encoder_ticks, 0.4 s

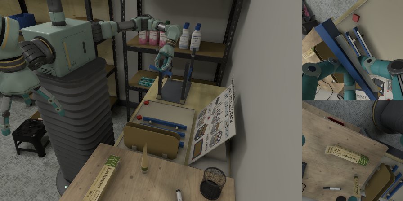R joints 139 82 -106 118 -134 155 64, 307 -438 418, 0 0 -100, 0 100 0, 142, tips 0 -82 147, 71 41 147, -71 41 147. L joints 94 62 -93 95 -83 94 93, 458 269 291, -13 -56 -82, -7 83 -55, 9, tips 0 15 144, 6 -9 141, -6 -9 141. Torso joints 499. Base. Camera 798 -715 781, -31 77 -57, 92 39 3
3624,2986,847,3393,527,3808,2778,142,0,-82,147,71,41,147,-71,41,147,3117,2758,987,3134,1099,3121,3106,9,0,15,144,6,-9,141,-6,-9,141,499,0,0,2048

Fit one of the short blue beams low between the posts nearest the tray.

3626,2986,847,3393,526,3811,2775,142,0,-82,147,71,41,147,-71,41,147,3088,2758,918,3022,987,3082,3006,0,0,-1,135,-6,3,131,6,3,131,499,0,0,2048
